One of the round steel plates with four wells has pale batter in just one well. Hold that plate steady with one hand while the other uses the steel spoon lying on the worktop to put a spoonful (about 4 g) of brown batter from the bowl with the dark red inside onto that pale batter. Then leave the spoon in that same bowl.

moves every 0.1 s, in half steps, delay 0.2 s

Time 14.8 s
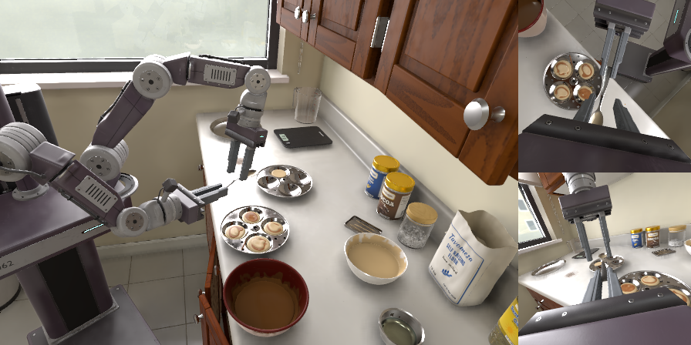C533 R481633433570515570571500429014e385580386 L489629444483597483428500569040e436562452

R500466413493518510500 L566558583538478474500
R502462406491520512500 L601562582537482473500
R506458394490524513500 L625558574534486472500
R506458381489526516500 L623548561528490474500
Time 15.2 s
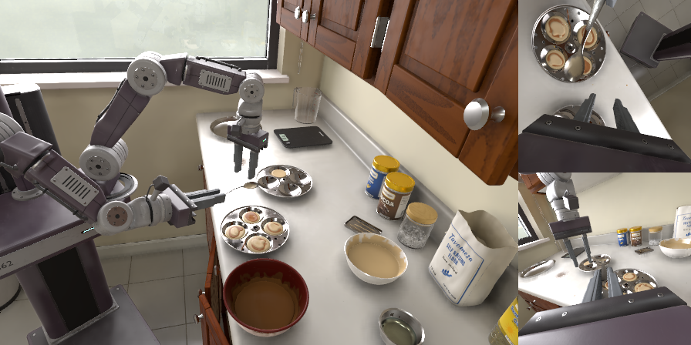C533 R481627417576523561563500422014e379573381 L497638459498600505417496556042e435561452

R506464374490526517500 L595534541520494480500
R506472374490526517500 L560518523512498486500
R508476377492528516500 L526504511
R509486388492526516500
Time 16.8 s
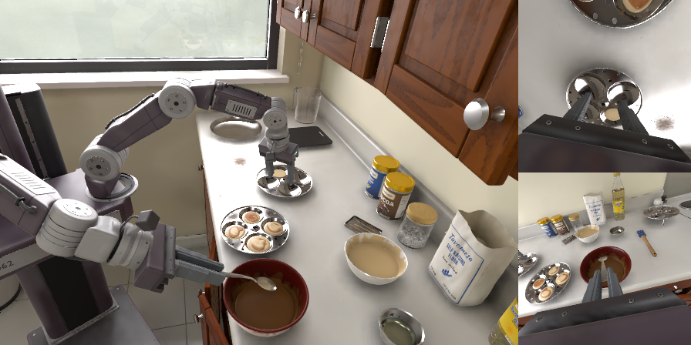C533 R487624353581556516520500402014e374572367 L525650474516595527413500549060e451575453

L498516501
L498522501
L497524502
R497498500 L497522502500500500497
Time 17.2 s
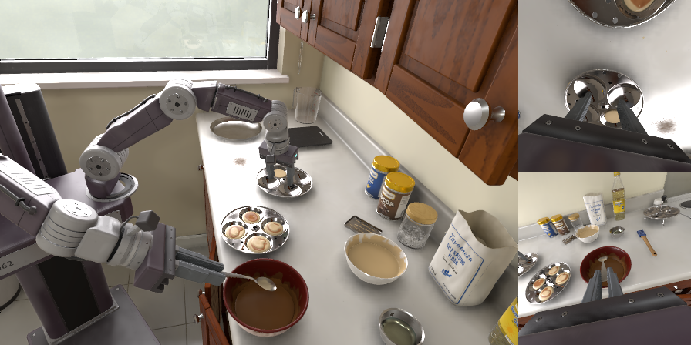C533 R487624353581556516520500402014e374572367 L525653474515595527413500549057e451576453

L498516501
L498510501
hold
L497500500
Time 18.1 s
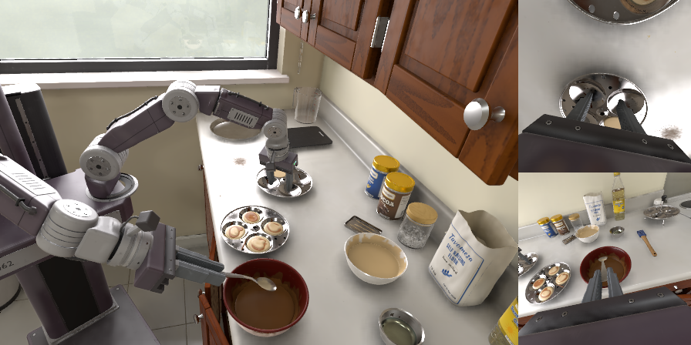C533 R487624353581556516520500402014e374573367 L525658474515595527413500549051e453578453

hold
L498496501500500500497
hold
L497498500500500500497
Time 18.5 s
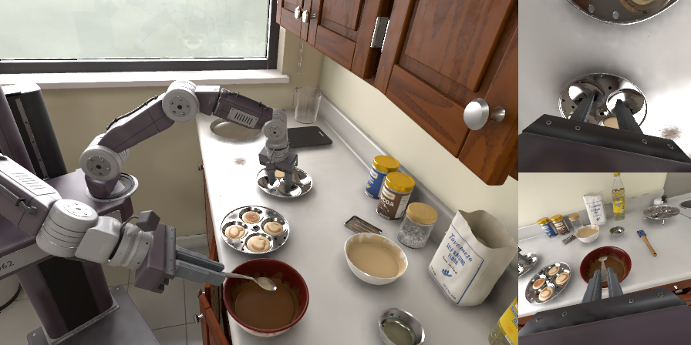C533 R487624353581556516520500402014e374573367 L525658474515595527413500549044e453578453

hold
L497498500500500500497
hold
L497498500499500498497
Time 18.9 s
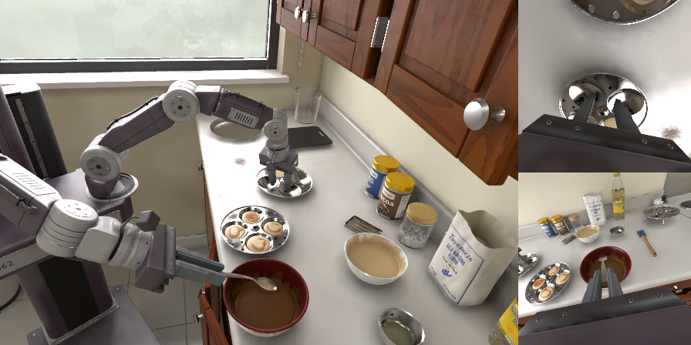C533 R487624353581556516520500402014e374573367 L525658474515595527413500549038e453578453

hold
L496496501502500499497
hold
L497498500500500500497
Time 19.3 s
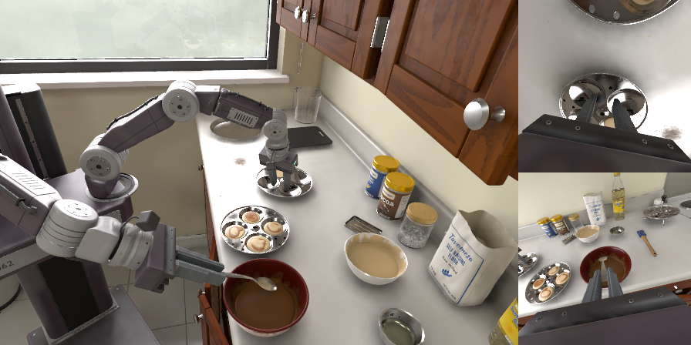C533 R487624353581556516520500402014e374573367 L525658474515595527413500549032e453578453

hold
L498498501500500500497
hold
L497498500500500500497
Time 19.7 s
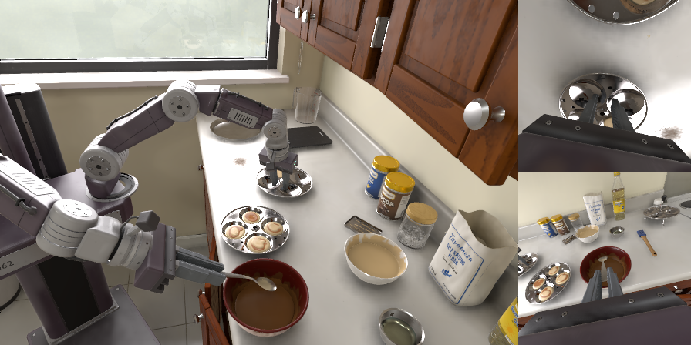C533 R487624353581556516520500402014e374573367 L525658474515595527413500549026e453578453

hold
L497498500500500500497
hold
L497500500500500500497
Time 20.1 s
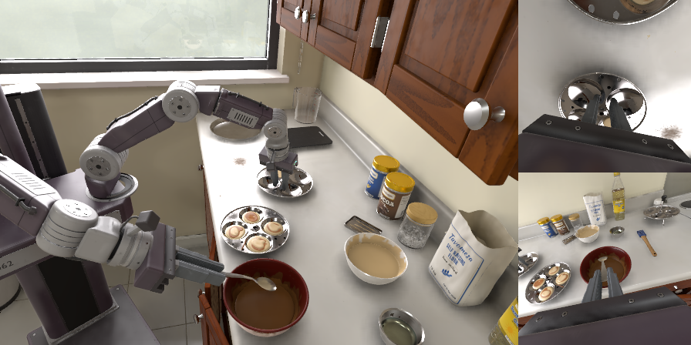C533 R487624353581556516520500402014e374573367 L525658474515595527413500549020e453578453

hold
L497502500500500500497
hold
L497504500500500500497
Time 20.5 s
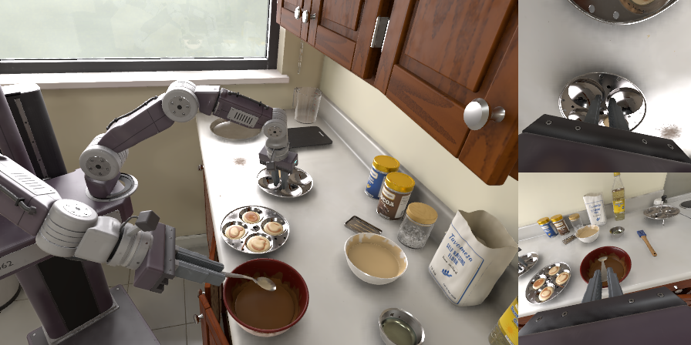C533 R487624353581556516520500402014e374573367 L525657474515595528413500549015e453578453

hold
L497504500498500501497
hold
L497506500500500500497
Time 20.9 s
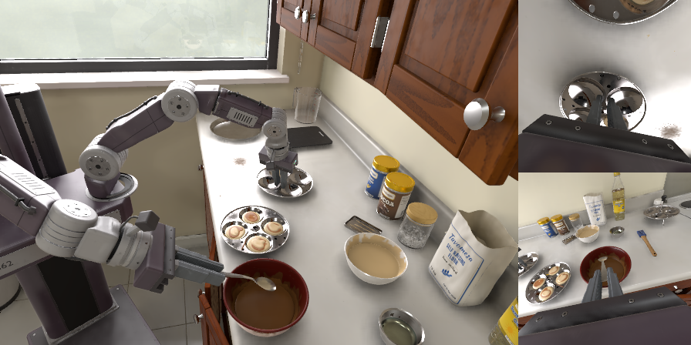C533 R487624353581556516520500402014e374573366 L525657474515595528413500549012e453578453

L497506500500500500500
hold
L496508498498500501497
hold
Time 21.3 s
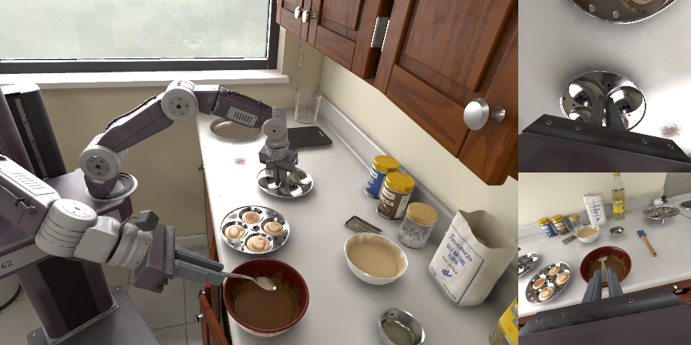C533 R487624353581556516520500402014e374573366 L525657474516595528413500549008e453578453

L496512498498500501497
hold
hold
hold
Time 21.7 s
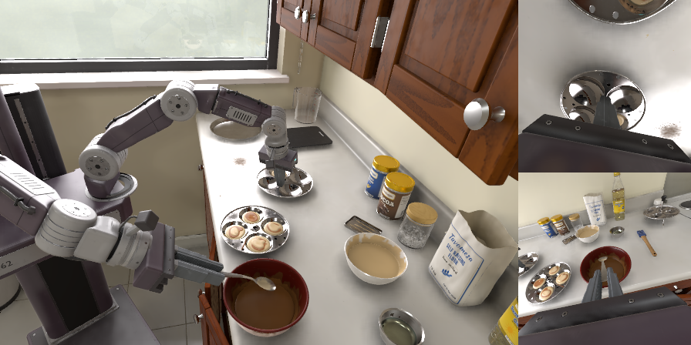C533 R487624353581556516520500402014e374573367 L525656474516595527413501549000e452577453

hold
L500500500500500500500
hold
hold
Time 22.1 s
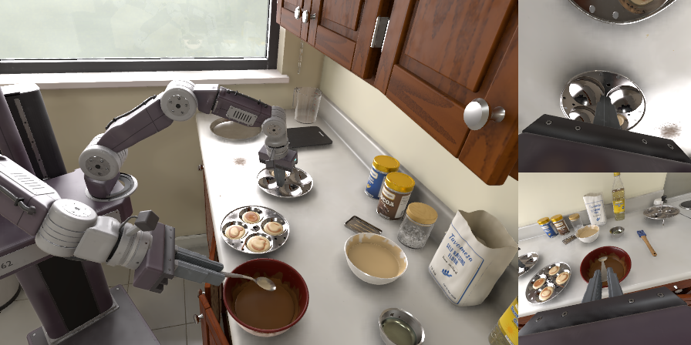C533 R487624353581556516520500402014e374573366 L525656474516595527413501549000e452577453

L497500500
hold
hold
hold
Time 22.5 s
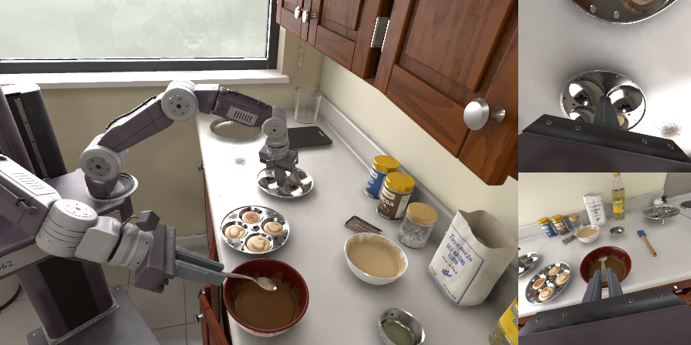C533 R487624353581556516520500402014e374573366 L525656474516595527413501549000e452577453

L497498500
L497496500
hold
hold
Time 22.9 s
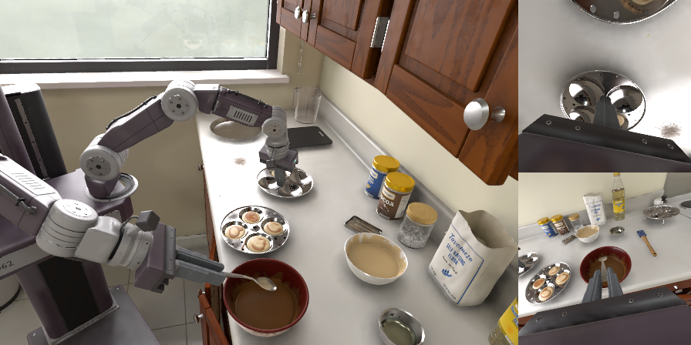C533 R487624353581556516520500402014e374573366 L525656474516595527413501549000e452577453

hold
L497498500500500500524
hold
hold
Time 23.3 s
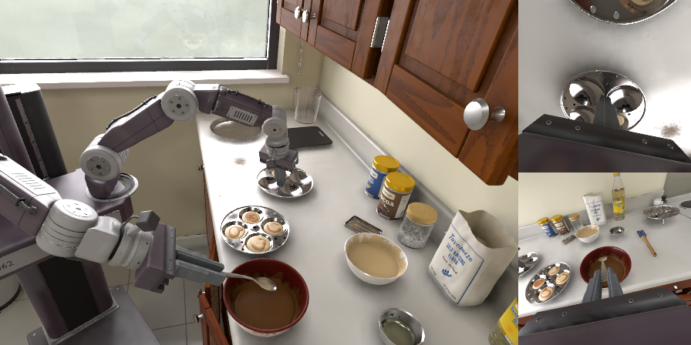C533 R487624353581556516520500402014e374573367 L525656474516595527413501549000e452577453

hold
hold
hold
hold
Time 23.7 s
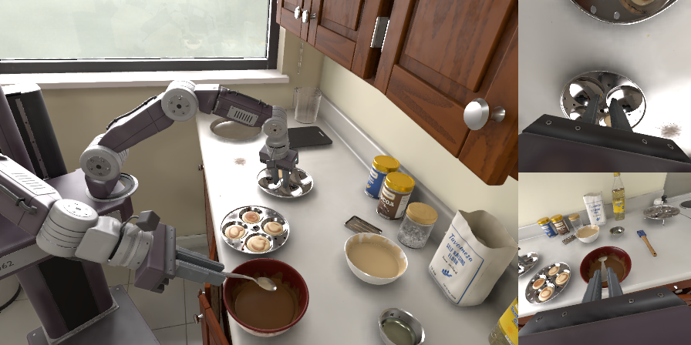C533 R487624353581556516520500402014e374573367 L526656474516595527413500549024e452577453

L496502501
L496506501
L498508501
L497508500
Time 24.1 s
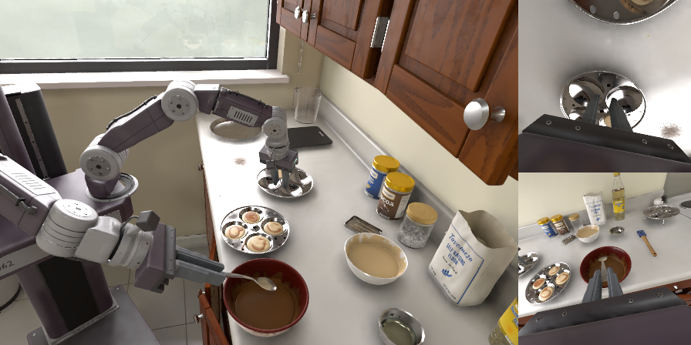C533 R487624353581556516520500402014e374573367 L525657474516595527413500549024e452577453

L497508500
L497510500
L497498500
hold
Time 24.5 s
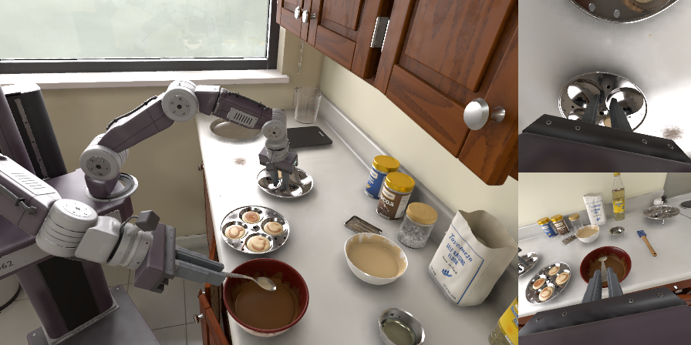C533 R487624353581556516520500402014e374573367 L525658474516595527413501549024e453578453

hold
hold
hold
hold
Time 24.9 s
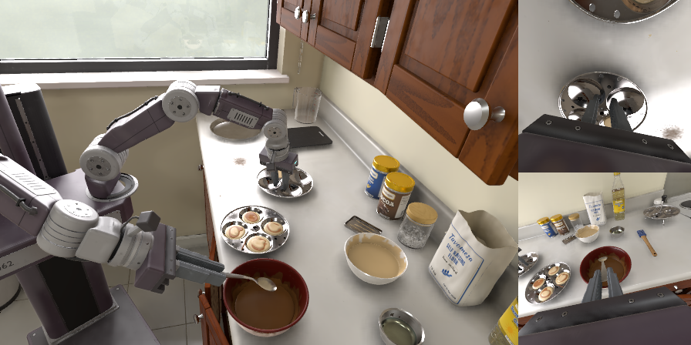C533 R487624353581556516520500402014e374573366 L526658474516595527413500549024e453578453

hold
L497500500
L495500496
L492502493
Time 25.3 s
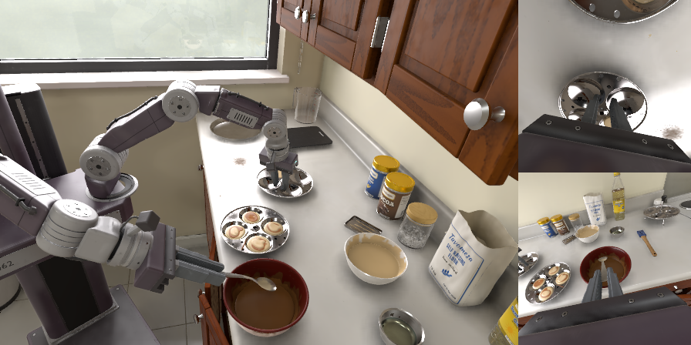C533 R487624353581556516520500402014e374573367 L526658474516595527413500549024e453578453

L488502487
L483502480
L482502476
L482502476
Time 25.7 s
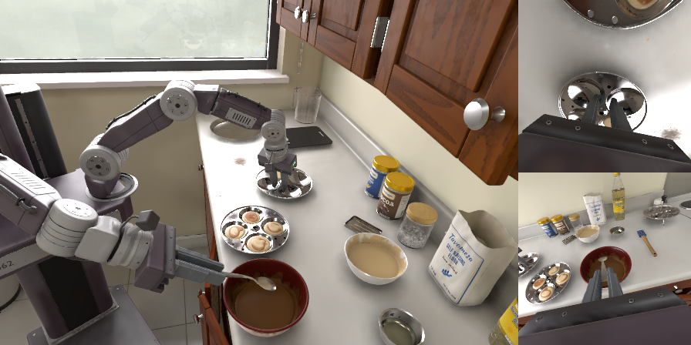C533 R487624353581556516520500402014e374573366 L524658472516595527413501549024e452577452

L482502476
L482502479
L485502484
L490502487
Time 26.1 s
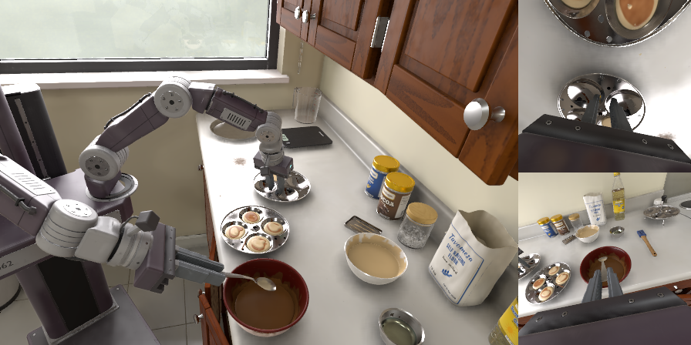C533 R487624353581556516520500402014e374573366 L521658468516595528413501549024e449574450

hold
hold
hold
hold
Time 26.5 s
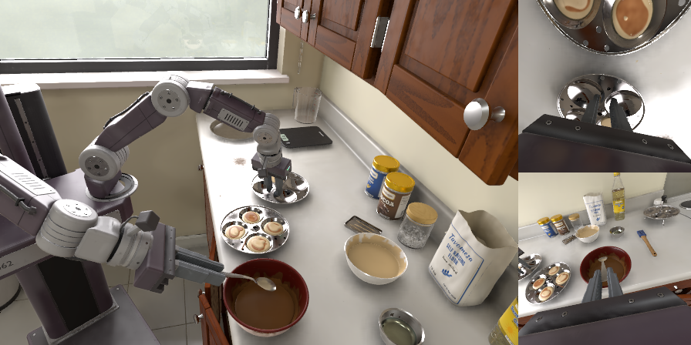C533 R487624353581556516520500402014e374573366 L520658466516595528413501549024e448573449

hold
hold
hold
hold
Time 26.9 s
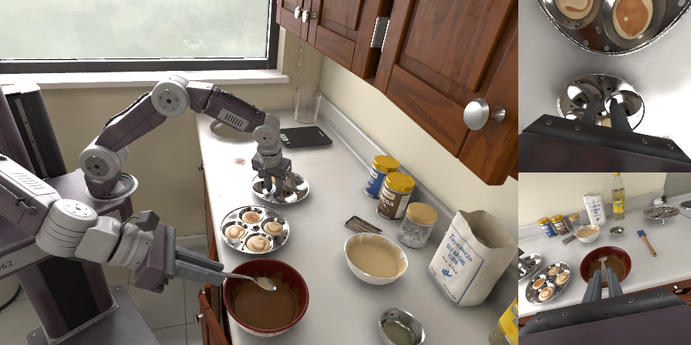C533 R487624353581556516520500402014e374573366 L520658466516595527413500549024e448573449

R501504502500502503500
R506510505498506507500
R512518509498510511500
R514522512498512514500
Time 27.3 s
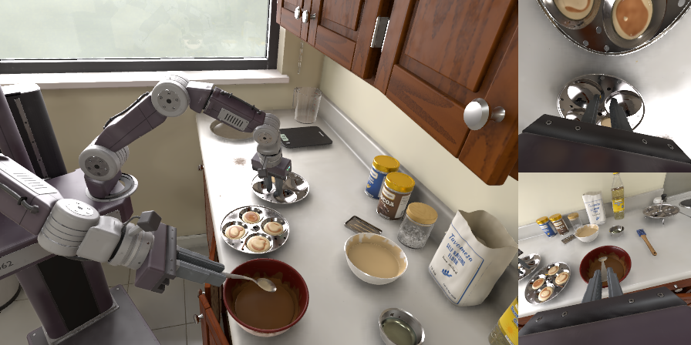C533 R488625353581557515519500402014e375573367 L520658466516595527413500549024e448573449

R517528510496512515500
R517530510497512512500
R513528508499510508500
R509524506
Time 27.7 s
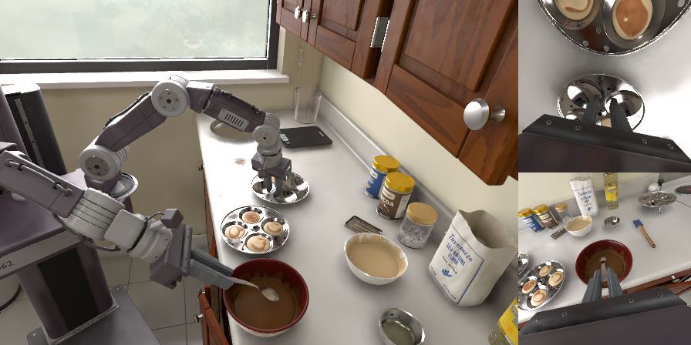C533 R491630355576565509512500401014e379577369 L520658466516595527413500549024e448573449

R505524504500504500500
R504522502
R501518502500502500500
R501512502
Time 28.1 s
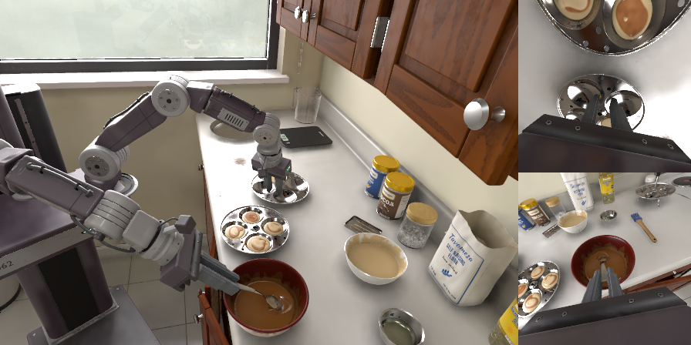C533 R494636356574568504506499400014e383581371 L520658466516595527413500549024e448573449

hold
hold
hold
hold
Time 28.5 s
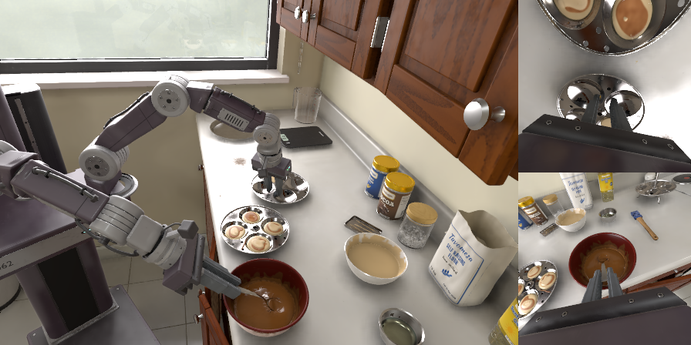C533 R494639356573568504506499400014e384582371 L520658466516595527413500549024e448573449

hold
hold
hold
R499500498
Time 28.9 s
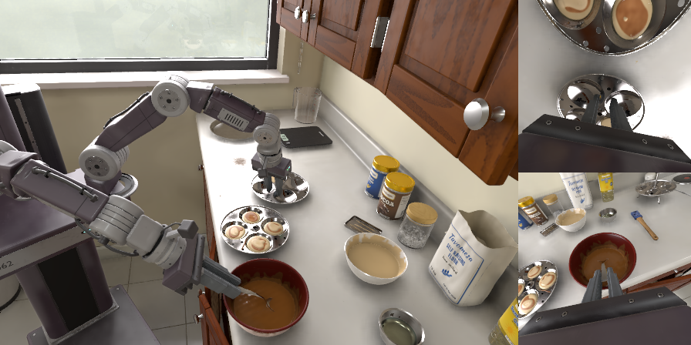C533 R494639356573568504506499400014e384582371 L520658466516595527413500549024e448573449

R500500500500500497500
R501500502500500493500
R503500500500500490500
R500500500502496489500
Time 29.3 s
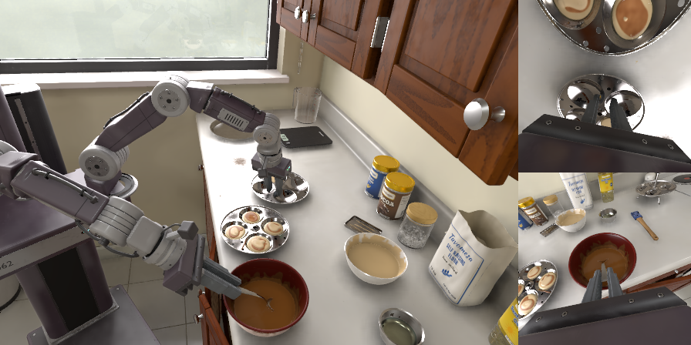C533 R495639356574567504506499400014e384582371 L520658466516595527413500549024e448573449

R499498496502494486500
R497492492502492483500
R496488491503488480500
R494486489505486476500
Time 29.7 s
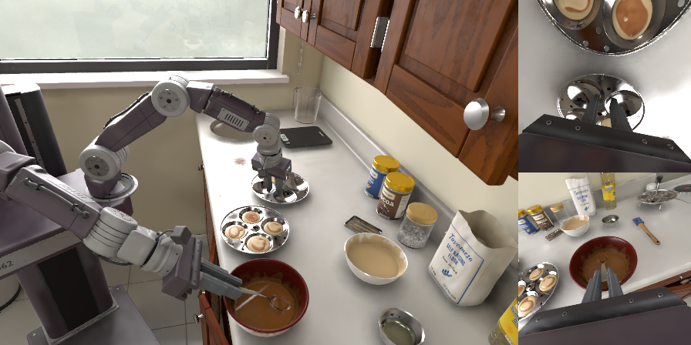C533 R495639356580560507508500400014e383581370 L520658466516595527413500549024e448573449

R493484488504486472500
R492480486507486465500
R494476485509484461500
R495478484510484460500
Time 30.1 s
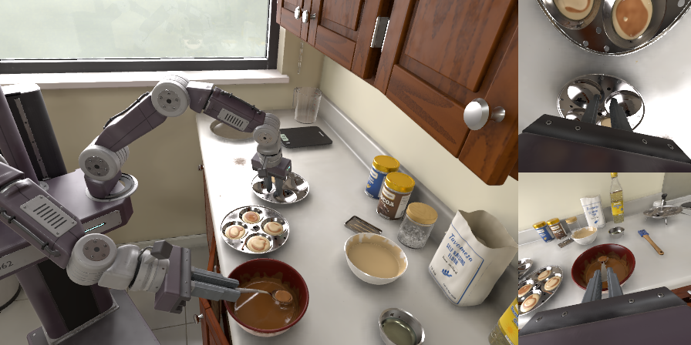C533 R494637354588544517518500402014e381580366 L520658466516595527413500549024e448573449

R496482485511486462500
R499486488511488462500
R497490490511488464500
R498494491510488470500
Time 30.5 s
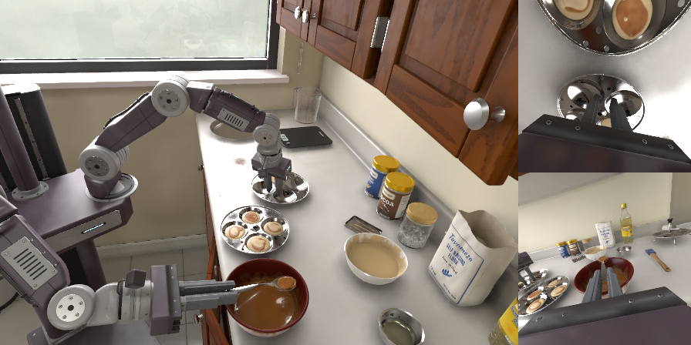C533 R494633350594516529529501404014e381587358 L520658466516595527413500549024e448573449

R498496494508490477500
R498498497505496486500
hold
R497496502502500499500
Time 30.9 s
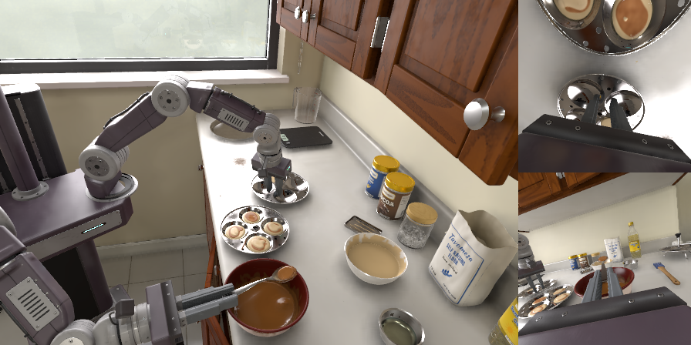C533 R494632348593496536536501407014e384599352 L520658466516595527413500549024e448573449

hold
R498498501
hold
hold
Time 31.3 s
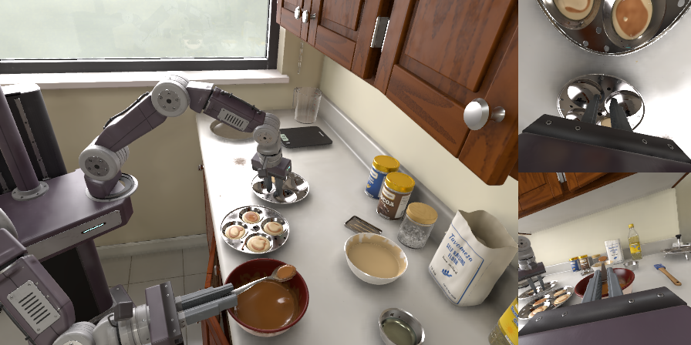C533 R494632348593494536536501407014e384601352 L520658466516595527413500549024e448573449

hold
hold
hold
hold
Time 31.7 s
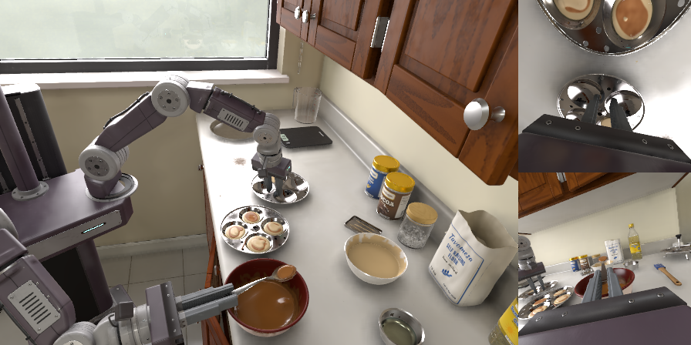C533 R494632349593495536536501407014e385601352 L520658466516595527413500549024e448573449

hold
hold
hold
hold
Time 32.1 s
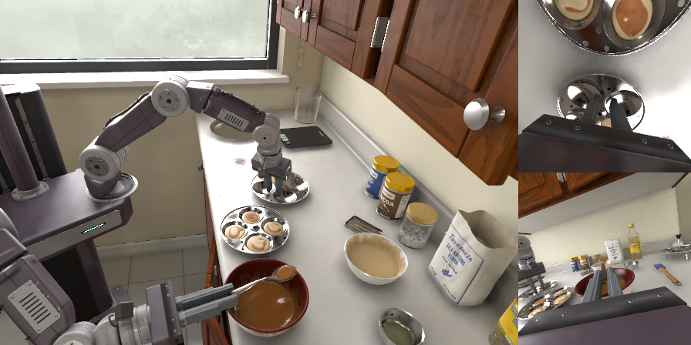C533 R494632349593495536536501407014e385601352 L520658466516595527413500549024e448573449

hold
hold
hold
hold
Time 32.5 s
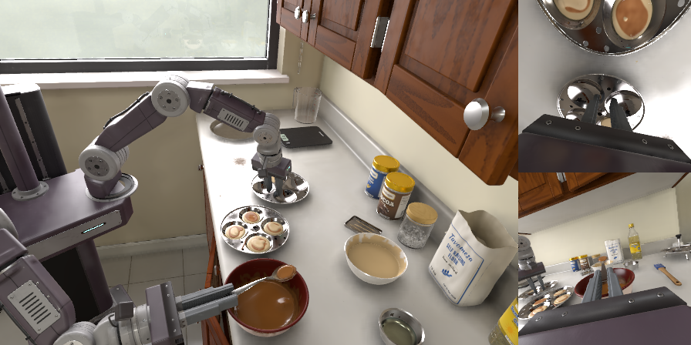C533 R494632349593495536536501407014e385601352 L520658466516595527413500549024e448573449

hold
hold
hold
hold
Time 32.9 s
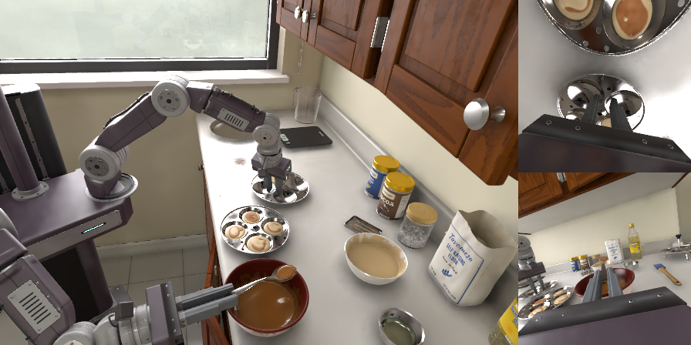C533 R494632349593495536536501407014e385601352 L520658466516595527413500549024e448573449

hold
hold
hold
hold
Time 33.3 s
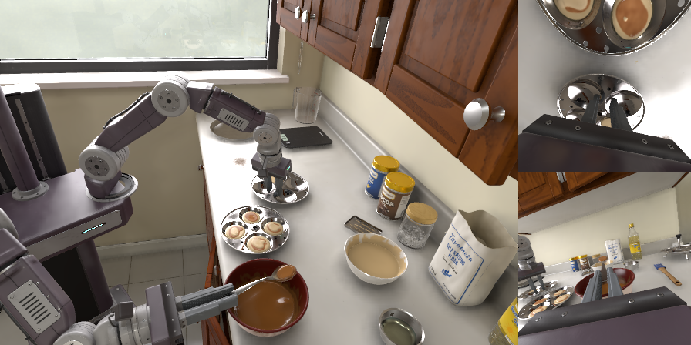C533 R494632349593495536536501407014e385601352 L520658466516595527413500549024e448573449

hold
R496498508500498500500
R492500519
R487500537500496500500
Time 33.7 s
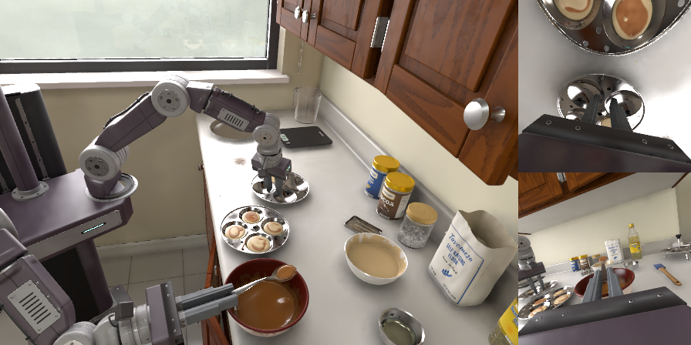C533 R494632349593495536536501407014e385601352 L520658466516595527413500549024e448573449

R483502550500494500500
R478504564500492500500
R475504574500490500500
R471504581499490498500
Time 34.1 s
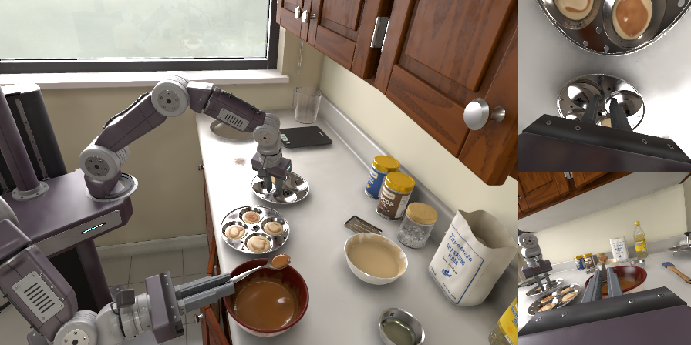C533 R491632357592495539539502408014e385597354 L520658466516595527413500549024e448573449

R469506585499492498500
R463506587500492500500
R458506588500492500500
R450506594
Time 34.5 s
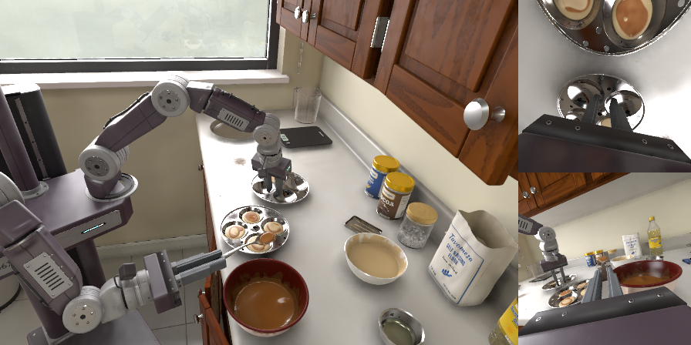C533 R485634375590495544544501410014e385591361 L520658466516595527413500549024e448573449

R441506601502496499500
R431506609502496499500
R429508613500494500500
R435512611500492500500
